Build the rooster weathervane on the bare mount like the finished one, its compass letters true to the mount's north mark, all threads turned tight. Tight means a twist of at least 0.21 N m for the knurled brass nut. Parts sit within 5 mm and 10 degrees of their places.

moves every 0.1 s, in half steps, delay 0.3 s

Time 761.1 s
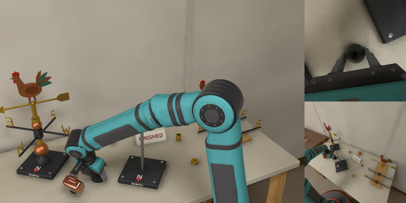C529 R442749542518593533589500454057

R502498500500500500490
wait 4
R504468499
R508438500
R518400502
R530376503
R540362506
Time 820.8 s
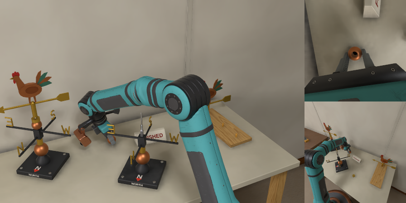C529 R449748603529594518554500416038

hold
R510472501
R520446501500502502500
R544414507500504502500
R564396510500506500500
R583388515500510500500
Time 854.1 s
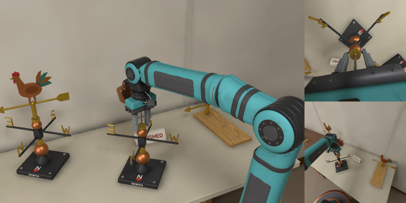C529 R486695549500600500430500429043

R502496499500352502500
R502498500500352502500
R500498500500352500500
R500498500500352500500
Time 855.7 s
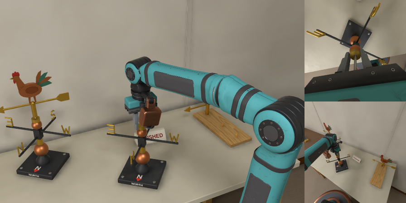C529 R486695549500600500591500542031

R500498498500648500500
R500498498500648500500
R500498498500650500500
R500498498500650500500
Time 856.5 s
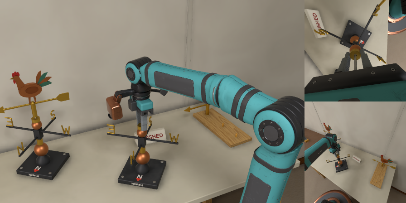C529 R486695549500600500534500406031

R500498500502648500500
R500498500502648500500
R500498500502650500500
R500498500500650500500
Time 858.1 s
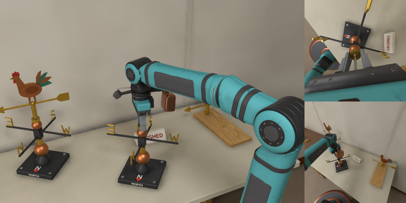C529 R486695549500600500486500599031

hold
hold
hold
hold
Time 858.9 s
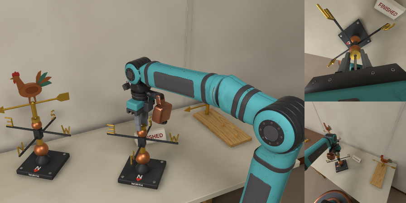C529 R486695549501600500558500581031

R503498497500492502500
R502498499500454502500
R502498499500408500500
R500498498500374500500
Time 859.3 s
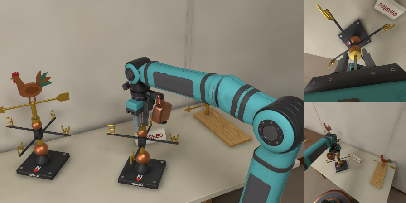C529 R486695549501600500558500581043

R500498498500358500500
R500498498500354500500
R502498499500352500500
R502498499502352500500
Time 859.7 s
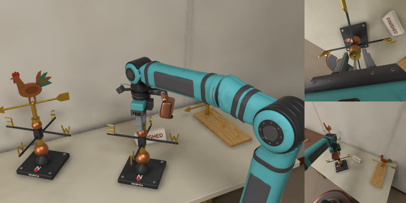C529 R486695549500600500513500599043

R502498499502350500500
R500498498502350500500
R500498498500352500500
R500498498500352500500
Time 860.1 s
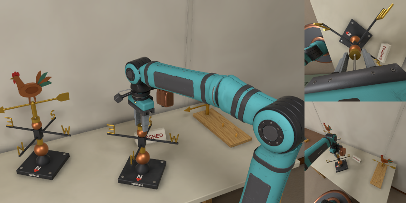C529 R486695549500600500444500583043

R502498499500352500500
R502498499500352502500
R502498499500352502500
R500498498500352502500
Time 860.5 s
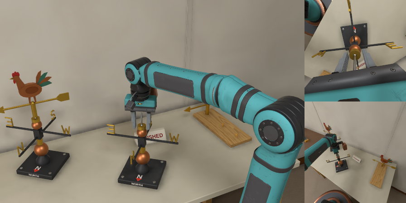C529 R486695549500600500400500504043

R500498498500350500500
R500498498500350500500
R502498500500350500500
R502498500500352500500
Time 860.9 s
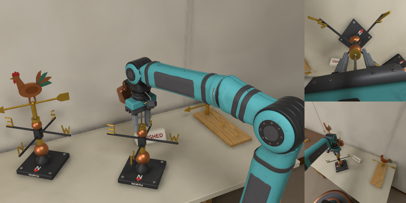C529 R486695549500600500430500429043

R502498500500352500500
R500498498500352500500
R500496498500352500500
R500496498500352500500
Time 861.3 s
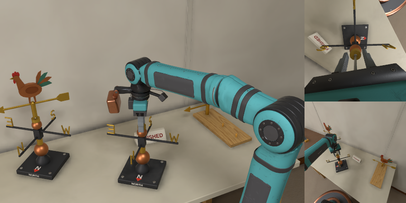C529 R486695549500600500506500400043

R502498499498352500500
R502498499498350500500
R502498499498350500500
R500498498500352500500
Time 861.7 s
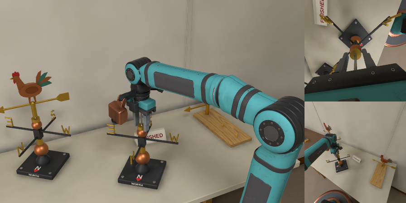C529 R486695549500600500578500437043

R500498498500360500500
R500498498500398500500
R502498500500448500460
R502498500500518500460
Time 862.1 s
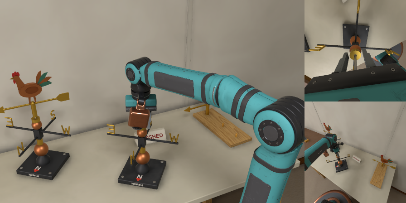C529 R486695549500600500599500515043

R502498499500576500461
R500498498500612500500
R500498498500628500500
R500498498500632500500
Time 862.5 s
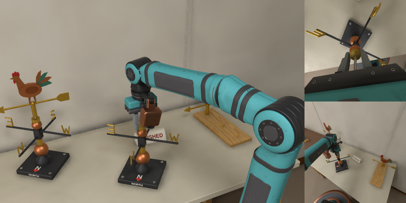C529 R486695549500600500592500539031

R500498498500634500500
R500498498500634500500
R500498498500634500500
R500498498500634500500
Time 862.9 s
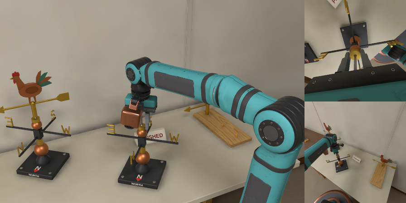C529 R486695549500600500595500470031

R500498498500634500500
R500498500500634500500
R500498500500634500500
R500498500500634500500
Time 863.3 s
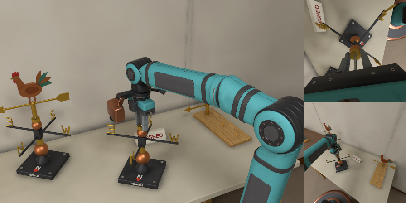C529 R486695549500600500549500413031

R498498500500634500500
R498498500500634500500
R500498500500634500500
R500498500500634500500
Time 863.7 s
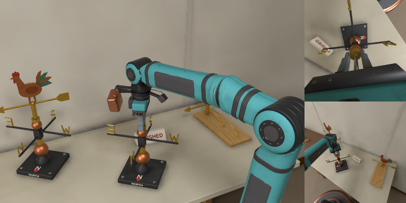C529 R486695549500600500477500403031

R500498500502626500500
R500498498502592500500
hold
R500498498500522500500
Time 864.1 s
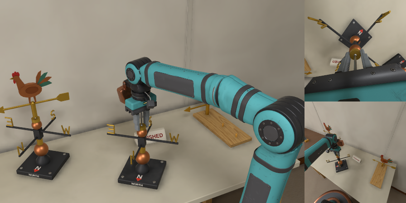C529 R486695549500600500417500445031

hold
hold
hold
R500498498500502500525
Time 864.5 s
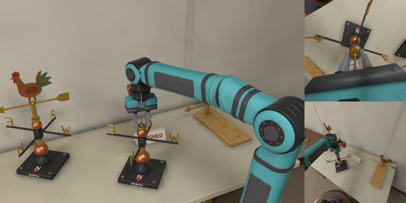C529 R486695549500600500404500472031

hold
hold
hold
R502484499
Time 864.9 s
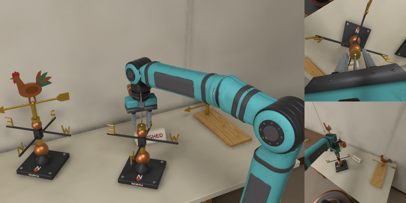C529 R486695549500600500404500472053

R502458499
R505424503500498500500
R510394511500494500500
R519388530500486500500
R531402549500474500500
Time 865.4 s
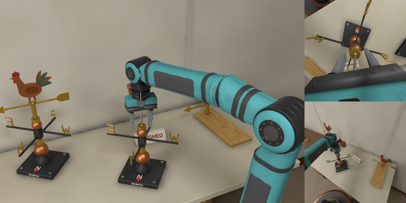C529 R486693549500600500404500473056

R542428569500464500500
R551454583500456500500
R559474593500452500500
R562484598500450500500
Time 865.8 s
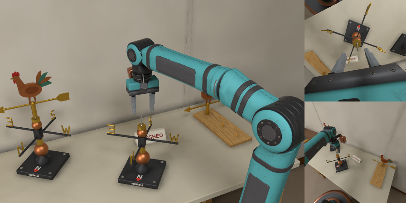C529 R488677553500600500406500467056

R568490600500450500500
R572492601500450498500
R576498600500450498491
R580502601500450498500
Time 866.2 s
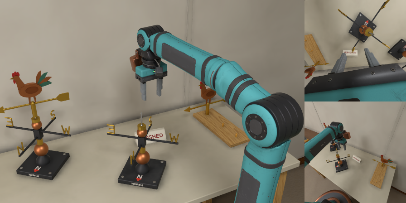C529 R497671567499600500417499444056

R586508602500450500500
R592512602502448500500
R596518603502448500500
R598522603502448499500
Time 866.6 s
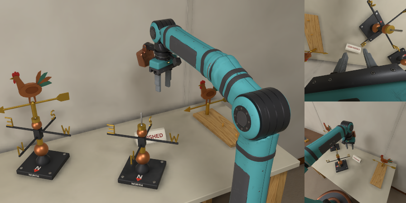C529 R508671584500600499436499423047

R597526605502450499500
R595528607500450498500
R592530608500450498500
R588532609500450498500
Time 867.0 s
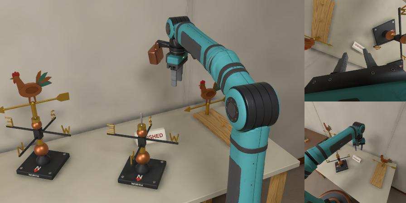C529 R523673601499600500461499408047

R586534610500450500500
R584534610502448500500
R581536611502448500500
R579536613502448499500
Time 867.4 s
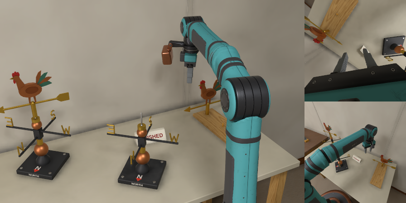C529 R538679619500600499488499401047

R574536614500450498500
R572538613500452498500
R565534601500456498500
R552528581500464500500
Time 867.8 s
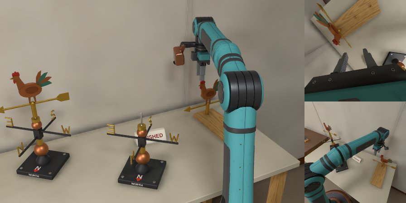C529 R551685637499600500517500401047

R536516554502474500500
R519508530
hold
hold
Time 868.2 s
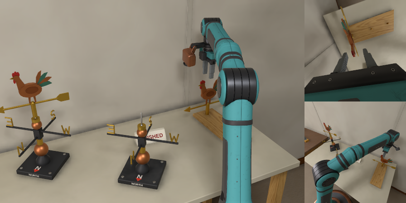C529 R562691654500600499541499409047

R500496498500500498500
hold
hold
R499520498
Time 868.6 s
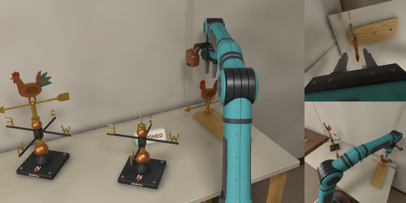C529 R564692658499600500547500412047

R500544498
R500568498
R500580498
R500584498
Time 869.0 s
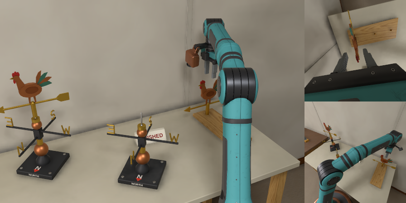C529 R564694659500600500547500412047

R499582498
R499572498
R499560498
R500538498
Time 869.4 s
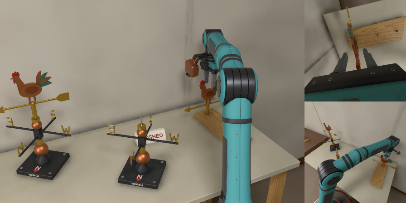C529 R565707659500600500547500412047

R500518498
hold
hold
R500498498500500500460
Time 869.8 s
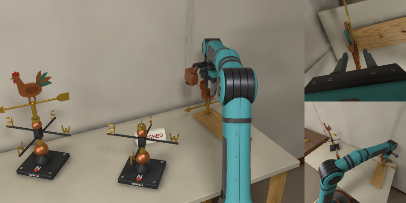C529 R564716659500600500547500412047

R500496498500500500460
R501496496500500500464
R499496496
hold
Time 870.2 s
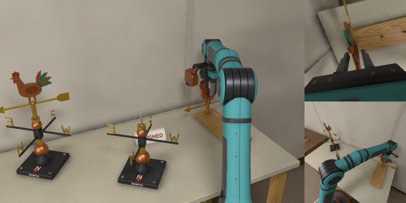C529 R564717659500600500547500412037

hold
hold
hold
hold
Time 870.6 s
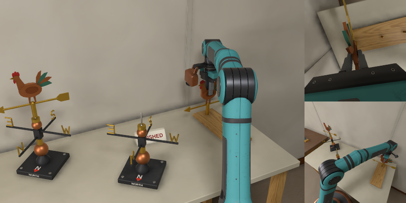C529 R564717659500600500547500412018

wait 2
R499472496
R499448496
R499418496
R496400493
R485388478500504500500
R470386455500506500500
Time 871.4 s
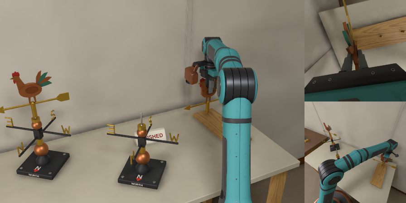C529 R564714659500600500547500412018

R450398428500510500500
R433414407502514500500
R423428396500516500500
R420434391500518500500
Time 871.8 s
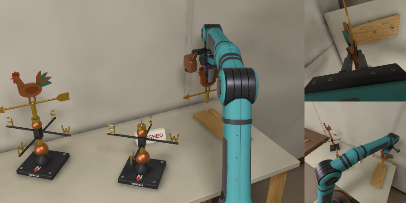C529 R562698656500600499546499411018

R419436389500518500500
R417438388500520500500
R417438386500520500500
R417438386500522502500
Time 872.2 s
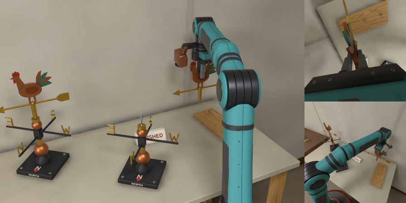C529 R550685639500600500537500407018

R417438388500524502500
R417440386500524502500
R417440388500526500500
R417440388500526500500
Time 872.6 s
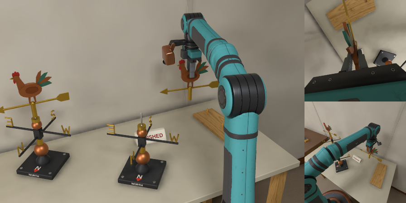C529 R536675621500600500526500403018

R415440388500526500500
R415442388500526502500
R415442386500528502500
R415442386500528502500
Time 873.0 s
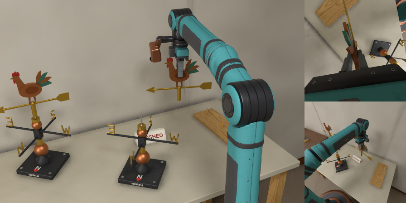C529 R523666603501600500512500401018

R415444386500528500500
R417444386500526500500
R418448384500524500500
R421450381500524502500
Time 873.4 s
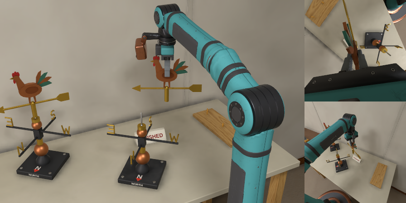C529 R509657585500600500496500400018

R423456379500522502500
R429462381500518502500
R444474397500512502500
R459486417
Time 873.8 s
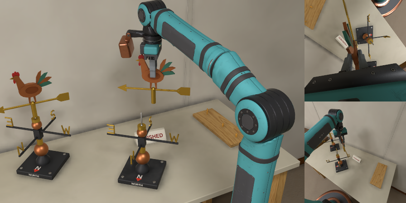C529 R496649567501600500482500402018

R476494449
hold
R496498491
hold
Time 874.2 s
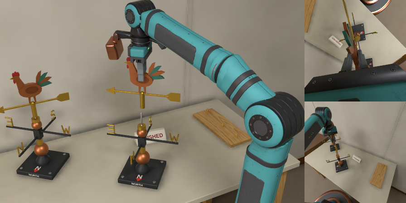C529 R487646550500600500476500403018

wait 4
R502498499
hold
hold
hold
R502510499
R504524499
